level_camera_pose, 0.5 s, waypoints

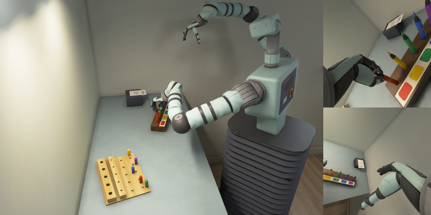R 161 438 1477, 0 100 0, -78 0 63, 81, tips 13 -10 103, 18 89 104, 3 90 105. L -39 810 1329, -9 100 0, 90 8 -43, 3, tips 12 -31 104, 20 -47 105, 5 -46 103. Base. Camera 934, -1 51 86, 100 2 0
R540609619500600500422500563081t500500500i500500500m500500500 L490702582491600500590508457003t500500500i500500500m500500500 B500500500

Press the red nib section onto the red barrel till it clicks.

R539610619500600500422500563081 L490703582492600500590507457005t500502500i500499501m500498500
